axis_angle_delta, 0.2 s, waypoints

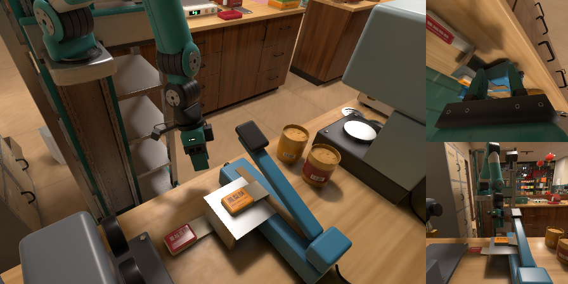R 645 62 107, 38 5 -92, -79 54 -30, 40. Camera 1020 -190 588, -59 45 -67, 57 82 5

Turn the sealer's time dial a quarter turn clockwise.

position: -1.7 2.3 -1.5; rotation: -0.35 -0.32 -0.88 15.4
